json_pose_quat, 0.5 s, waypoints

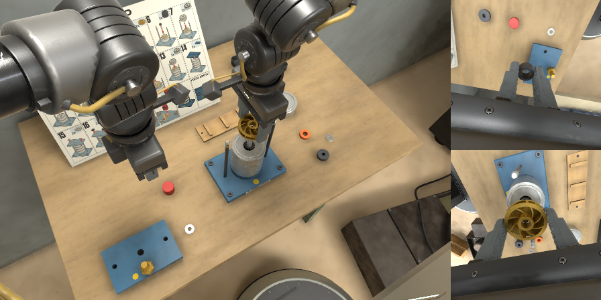R 481 0 198, 0 0 -100, 100 0 0, 57. L 480 220 224, 0 0 -100, -100 0 0, 21. Camera 200 243 739, 41 -27 -87, -50 -87 3
{"right": {"position": [0.481, 0.000, 0.198], "rotation": [0.000, 0.707, 0.707, -0.001], "gripper": 0.057}, "left": {"position": [0.480, 0.220, 0.224], "rotation": [0.000, -0.707, 0.708, 0.000], "gripper": 0.021}}

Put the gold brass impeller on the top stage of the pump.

{"right": {"position": [0.480, 0.001, 0.186], "rotation": [0.000, 0.709, 0.705, -0.001], "gripper": 0.046}, "left": {"position": [0.480, 0.219, 0.225], "rotation": [0.000, -0.709, 0.705, -0.001], "gripper": 0.010}}
